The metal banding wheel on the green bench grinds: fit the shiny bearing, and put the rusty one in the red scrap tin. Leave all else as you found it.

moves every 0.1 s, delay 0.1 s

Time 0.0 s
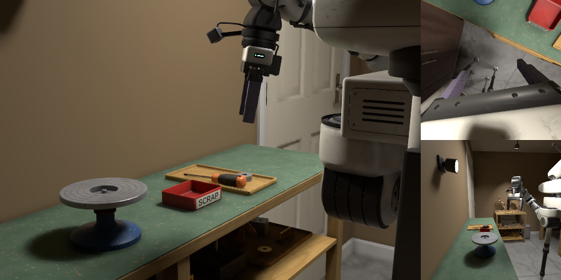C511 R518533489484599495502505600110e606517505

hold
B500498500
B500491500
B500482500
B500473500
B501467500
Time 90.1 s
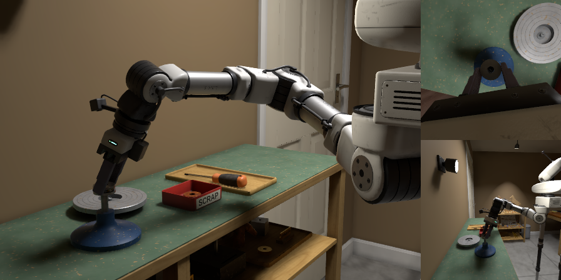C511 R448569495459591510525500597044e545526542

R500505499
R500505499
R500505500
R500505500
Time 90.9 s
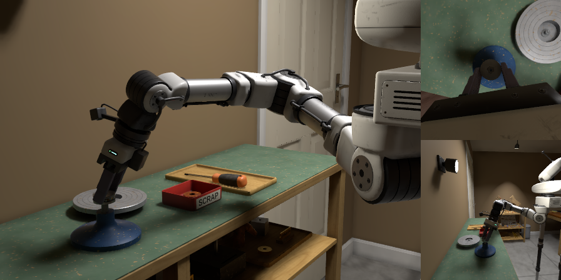C511 R448574495459591510525500597044e544528542

R500505500
R500505500
R500505500
R500505500
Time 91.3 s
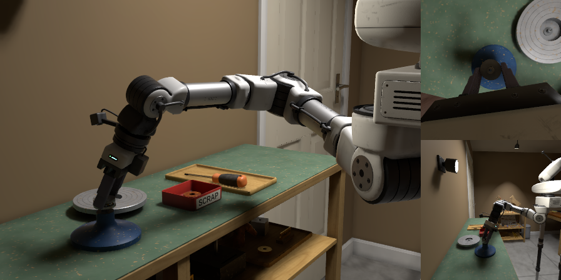C511 R448576495459591510525500597044e544529542

R500505500
R500505500
hold
R500501500
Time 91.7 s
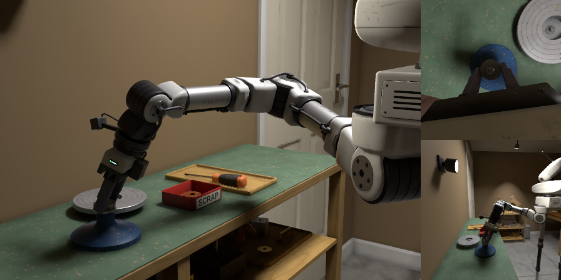C511 R448578495459591510525500597044e544530543

hold
hold
R500500500500500501514
hold
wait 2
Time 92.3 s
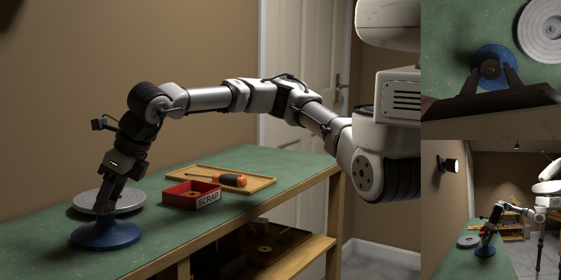C511 R448579495458590510525501597058e544530543

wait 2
R501492500
R501482500
R502467500
R501460502500501498507
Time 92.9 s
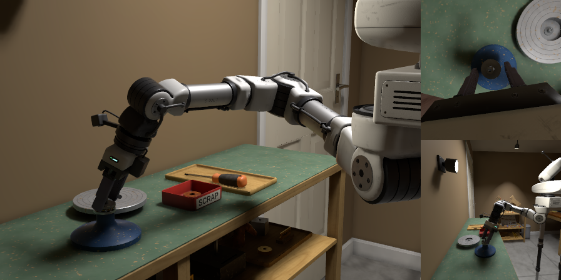C511 R448575495458590510525501597058e545529543

R496471515497504493500
R489490529495506488500
R483511541493509485500
R482523543493510484500
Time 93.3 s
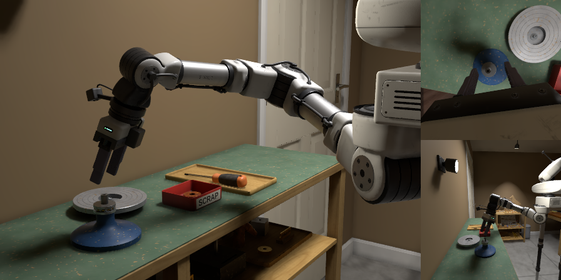C511 R447564500466594509530502595065e543524540

R482529543494510484500
R482529542495510484500
R484527537496509486500
R487525530497507488500
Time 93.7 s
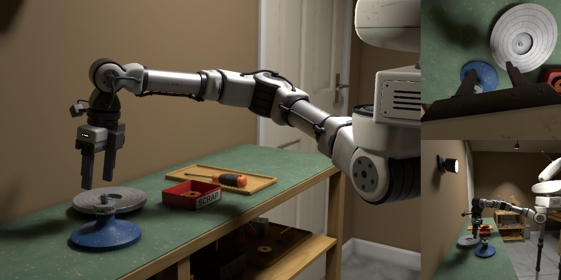C511 R440574517489599503543502590065e533529537

R492521519499504493500
R496517509500502497500
R499510503
hold
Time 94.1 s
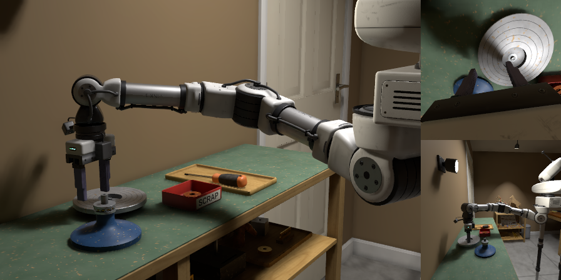C511 R436582526500600500549500587065e526534533

hold
hold
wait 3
R500504500
R500508500
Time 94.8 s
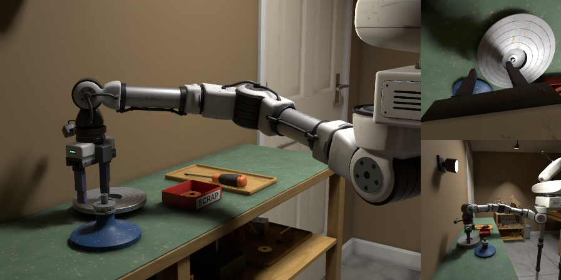C511 R436584526500600500549500587065e526534534

R500511500500501500500
R500510500
R500510500
R500508501
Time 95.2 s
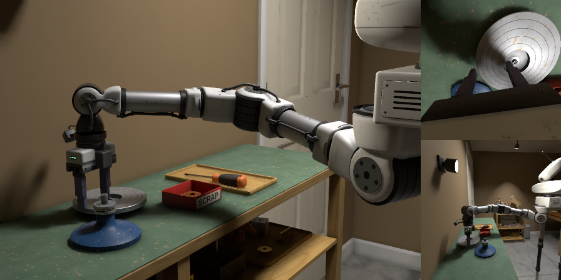C511 R436588526500600500550500587065e526536534

R500505501
hold
hold
R500500500500500500481
hold
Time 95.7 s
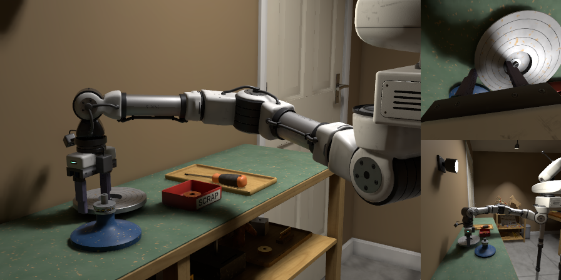C511 R436590526500600500550500587065e526537534

hold
R500500500
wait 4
R501499501
R501496501501500499500
R501489500501499499500
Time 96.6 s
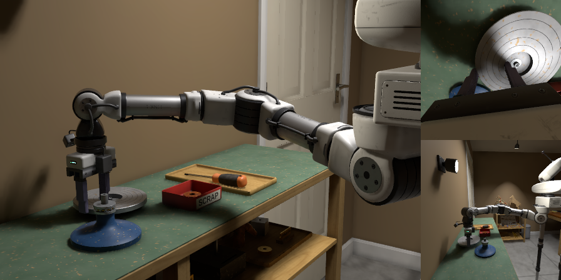C511 R436590526500600500550500587058e526537534

R501480499501498500500
R502466497502496500500
R504454494502495499500
R504449489502494499500
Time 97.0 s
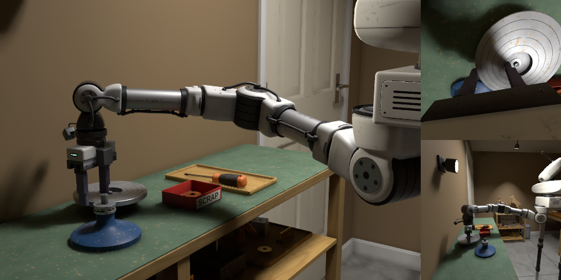C511 R437584526500600500548500588058e526534534

R505452483501494500500
R507462473501494500500
R509472464501493499500
R509482456502493499500e497493494
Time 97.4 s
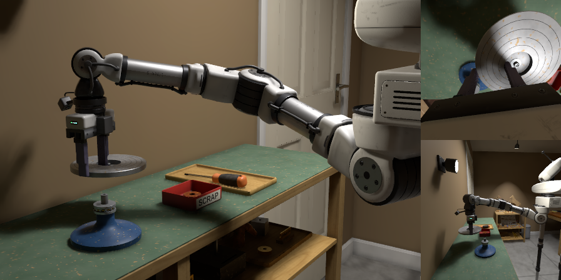C511 R438566520500600500541500591058e526525531

R509488453502494499500e496496494
R509493452501495500500e495496494
R510494453501494500500e494492492
R510494454501494499500
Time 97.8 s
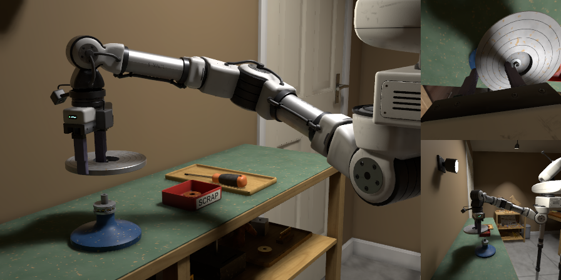C511 R441561503501600501533499594058e525523529

R509494457501495499500
R506499468501496500500
R504505479501497500500
R503510490
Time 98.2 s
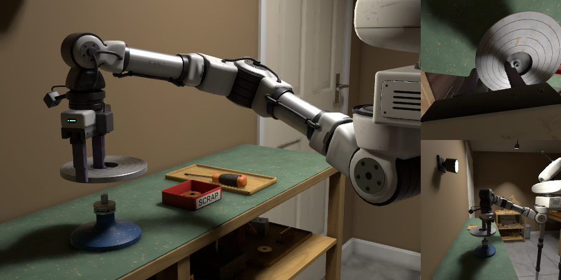C511 R445560484500600501526499597058e522521526

R502510496
R501506499
hold
hold
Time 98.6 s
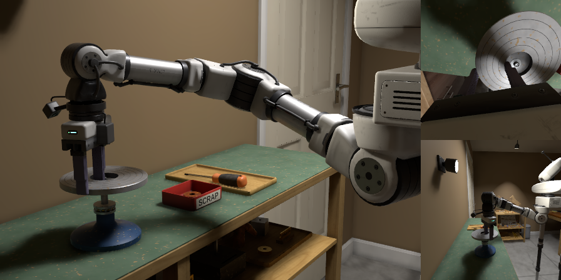C511 R445565481500600500525499597058e521523526

hold
R500497501502500500500
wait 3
R501499500
R500501499502500499500
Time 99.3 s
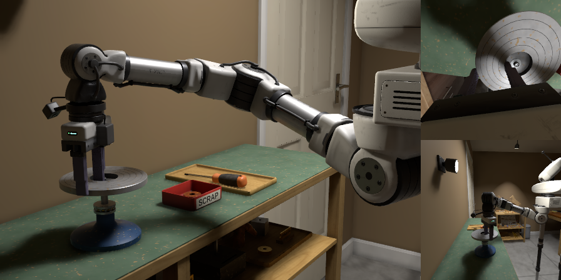C511 R445565481500600501525499597058e521523526

R500503499
R500503499
R501503500
R501503500
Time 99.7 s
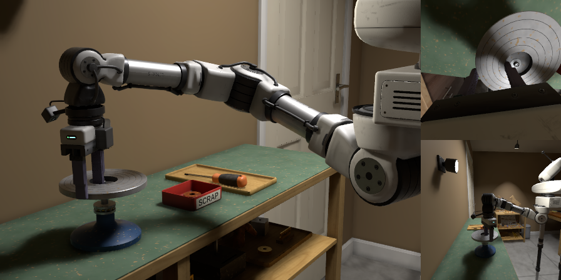C511 R445567481501600501525498597058e521523526

R500503500
R500503500
R500503500
R501503500
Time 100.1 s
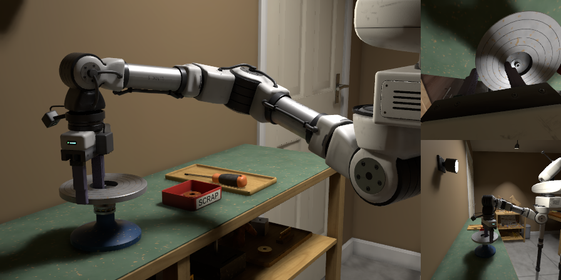C511 R445569481501600501525498597058e521524526

R501501500
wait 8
R501497500
hold
hold
R501500500
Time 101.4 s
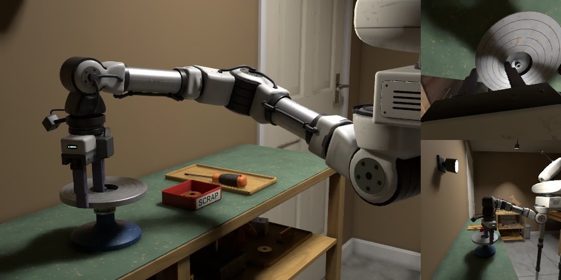C511 R445571481501600502525498597058e521525527

R501502500
hold
R501500500
hold
hold
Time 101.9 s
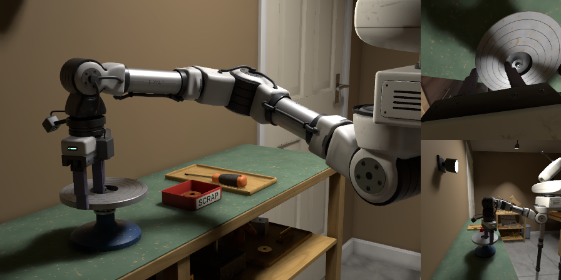C511 R445571481501600502524498597058e521525527

hold
R500498500501500500500
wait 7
R500500500500500500510
R500500500500500500506
hold
hold
hold
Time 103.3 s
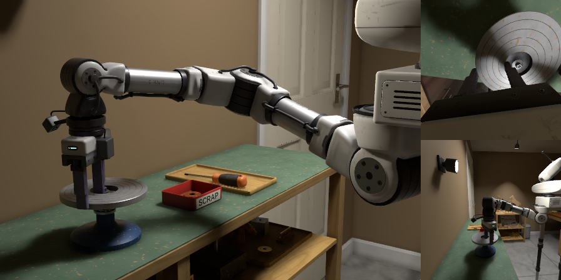C511 R445571481501600501524498597058e521525527

hold
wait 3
R500498500
R501492500
R501485500500498500460
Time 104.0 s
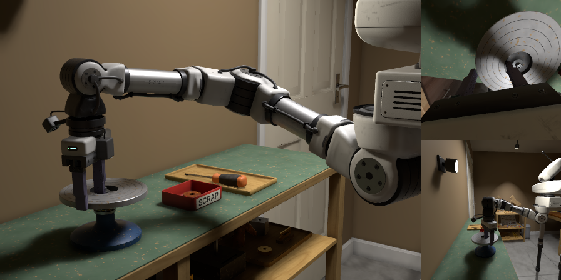C511 R445571481501600502524498597064e521525527

R501479502500485500460
R501478504499469500460
R501484507499455499500
R502491508500448499500
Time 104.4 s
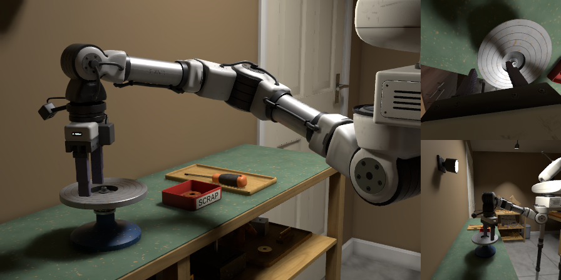C511 R445564482500600502504498600064e521523526

R502496508500444499500
R502498508500443499469e504500503
R502499508500443499500e505498503
R502499508500443499500
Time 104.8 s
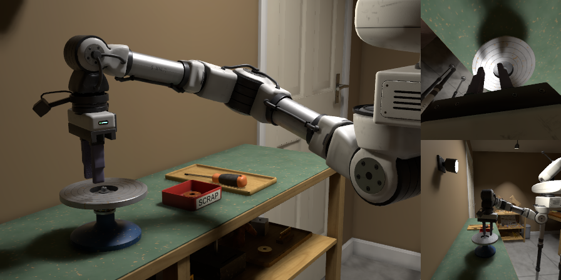C511 R446561485501600501435500576024e522525528

R502499507500443499500e503500503
R501500507500443499500e505497503
R502499508500444500500e505499504
R502499508499443500500e503503504
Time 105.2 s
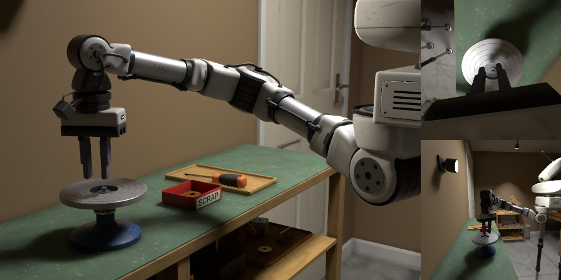C511 R447561488501600502400501508024e523524529

R502499508499443499500e505498503
R501499507500443499500e505499503
R502500507500443500500e503504504
R502502508500444500500e505499504
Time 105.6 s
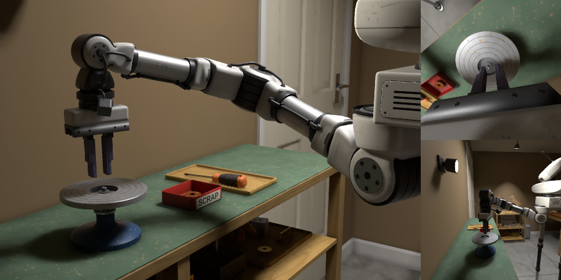C511 R448561491500600501424501435020e525524530

R502504508500446500500e506499504
R501505507500450500500e504503504
R501509504500462500500
R500511503500476500500
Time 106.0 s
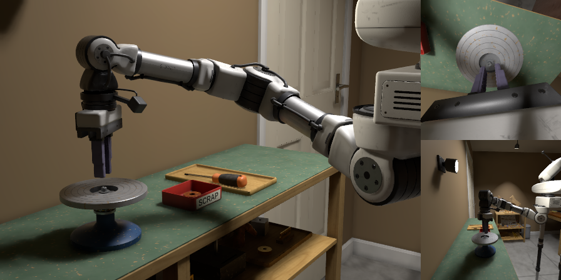C511 R449562494500600500488500401020e527525532

R501508502500489500500
hold
R500501500
hold
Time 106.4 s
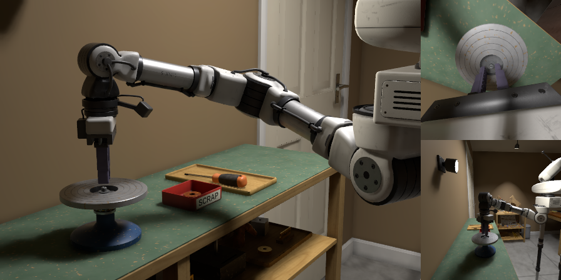C511 R449565495500600500510500400020e528528533

hold
hold
hold
R500500500500498500500
R500501500500495500500
